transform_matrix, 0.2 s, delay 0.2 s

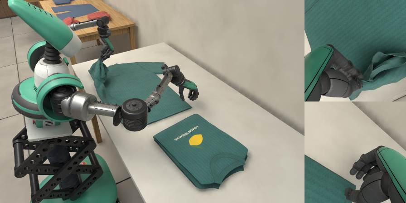R 671 -225 54, 0 0 -100, 100 -1 0, 25, tips 15 27 125, 21 67 126, 4 67 126, -13 68 121, -27 70 109. L 379 268 148, -65 1 -76, -76 -1 65, 0, tips 14 -40 125, 21 -51 126, 4 -51 126, -13 -47 122, -28 -49 109. Base. Camera 61 -1044 793, 35 72 -60, 88 -47 -4
right matrix: 0.008 1.000 0.002 0.671 1.000 -0.008 -0.005 -0.225 -0.005 0.002 -1.000 0.054; gripper: 0.025; thumb: 0.015 0.027 0.125; index: 0.021 0.067 0.126; middle: 0.004 0.067 0.126; ring: -0.013 0.068 0.121; little: -0.027 0.070 0.109
left matrix: 0.002 -0.761 -0.649 0.379 -1.000 -0.007 0.005 0.268 -0.008 0.649 -0.761 0.148; gripper: 0.000; thumb: 0.014 -0.040 0.125; index: 0.021 -0.051 0.126; middle: 0.004 -0.051 0.126; ring: -0.013 -0.047 0.122; little: -0.028 -0.049 0.109
base: 0.000 0.000 0.000

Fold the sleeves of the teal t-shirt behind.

right matrix: 0.008 1.000 0.001 0.671 1.000 -0.008 -0.004 -0.225 -0.004 0.001 -1.000 0.053; gripper: 0.026
left matrix: 0.003 -0.756 -0.654 0.419 -1.000 -0.004 0.001 0.268 -0.003 0.654 -0.756 0.118; thumb: 0.019 -0.077 0.105; index: 0.019 -0.029 0.116; middle: 0.005 -0.041 0.120; little: -0.027 -0.049 0.109
